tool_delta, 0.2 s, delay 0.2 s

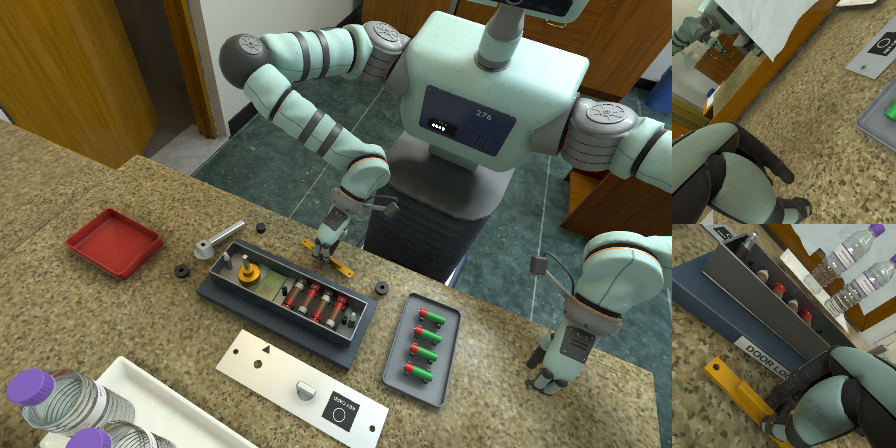R 30 626 407, -6 100 -3, -66 -6 -75, 3, tips 13 30 105, 20 46 106, 6 46 106. L 338 536 151, 0 100 0, 43 0 90, 9, tips 13 -24 105, 13 -55 105, 5 -37 63. Base. Camera 646, 6 79 61, 100 -8 0

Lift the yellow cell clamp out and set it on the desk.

R500500503500500500505t500497500i499502500m500503500 L500500500500500500501t500501500i500500500m500500500 B500500500
